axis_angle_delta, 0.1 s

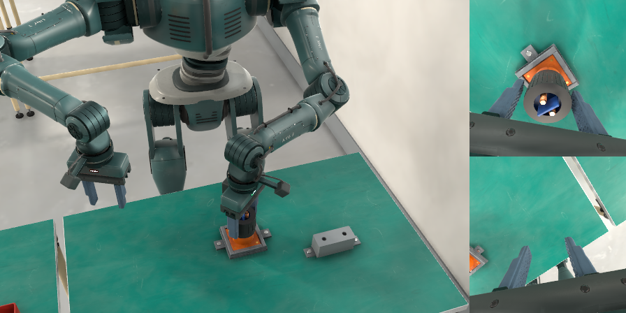R 470 -274 159, 0 0 -100, -35 -94 0, 52. L 511 8 69, -1 0 -100, 73 -68 -1, 70. Base. Camera 1252 -157 958, -72 14 -67, 20 98 -1

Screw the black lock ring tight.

right position: 0.0 0.0 0.0
left position: 0.0 0.0 0.0; rotation: -0.17 0.02 0.99 1.0
